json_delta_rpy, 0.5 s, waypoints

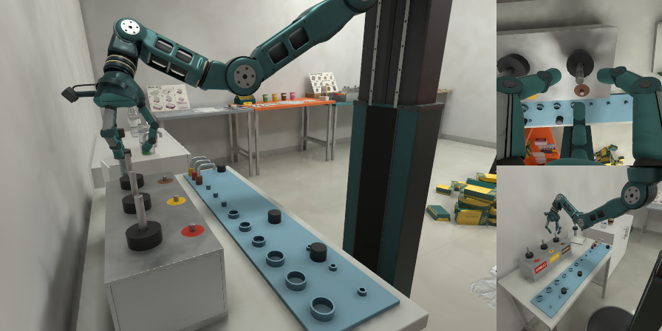R 644 -62 224, 1 0 -100, -55 -83 0, 54, tips 0 -35 152, 30 17 152, -31 18 152. Base. Camera 660 612 376, -40 -86 -31, -90 43 -4

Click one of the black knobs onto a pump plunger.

{"arm": {"position": {"x": -84.4, "y": 30.3, "z": -18.7}, "rotation": {"roll": 0.0, "pitch": 0.6, "yaw": 4.2}, "grip": 0.37, "thumb": {"thumb_x": 0.0, "thumb_y": -0.6, "thumb_z": 1.0}, "index": {"index_x": 1.0, "index_y": 0.7, "index_z": 0.9}, "middle": {"middle_x": 0.3, "middle_y": 0.4, "middle_z": 0.4}}}
